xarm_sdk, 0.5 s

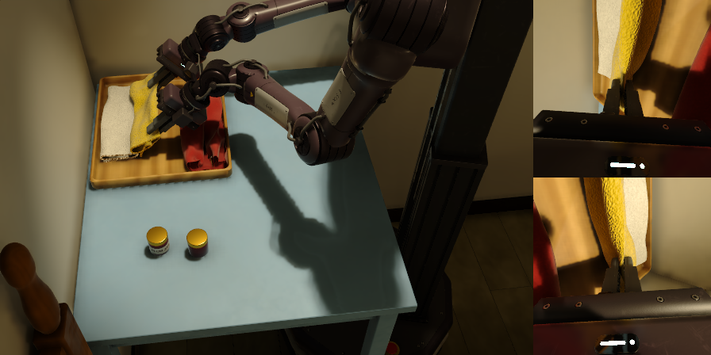R 607 -134 69, 71 21 -67, 65 15 74, 6. L 562 22 68, 72 20 -67, -63 -22 -74, 6. Base. Camera 145 962 1039, 11 -65 -75, -99 -16 0
right.set_servo_cartesian([607.0, -133.8, 68.6, 132.1, -1.4, 104.9])
right.set_gripper_position(45)
left.set_servo_cartesian([562.0, 22.1, 68.5, -132.0, -1.6, -72.7])
left.set_gripper_position(47)
base.move(0.0, 0.0, 0.0)

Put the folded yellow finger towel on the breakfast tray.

right.set_servo_cartesian([586.5, -139.9, 45.9, 141.8, -1.2, 104.4])
right.set_gripper_position(46)
left.set_servo_cartesian([540.5, 16.0, 45.3, -141.6, -1.3, -72.6])
left.set_gripper_position(46)
base.move(0.0, -0.1, 0.0)
